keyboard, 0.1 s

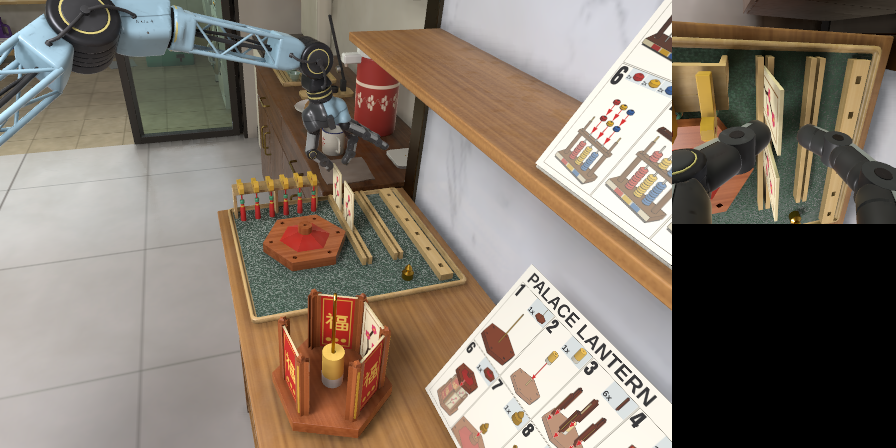R 21 588 1152, 24 97 7, 93 -26 28, 22, tips 0 -24 176, 30 123 158, 0 22 178, -30 124 157. Base. Camera 1533, 2 57 82, 100 -3 0

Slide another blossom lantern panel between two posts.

> d1 f10 w1 j2
